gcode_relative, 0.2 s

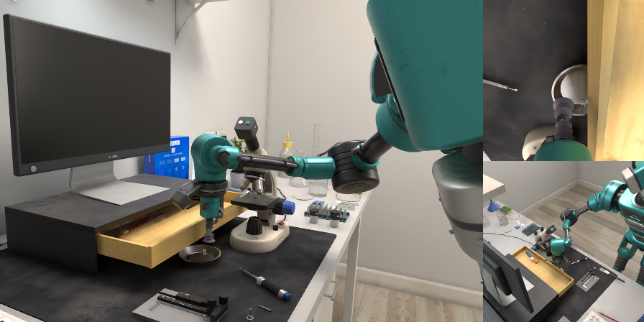R 441 -260 802, 0 0 -100, 99 13 0, 40. Camera 94 351 1079, 41 -90 -16, -91 -42 3

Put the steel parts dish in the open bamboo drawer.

G91 G1 X4.2 Y-4.4 Z-12.6 A0.0 B-0.7 C-0.8 S40.0
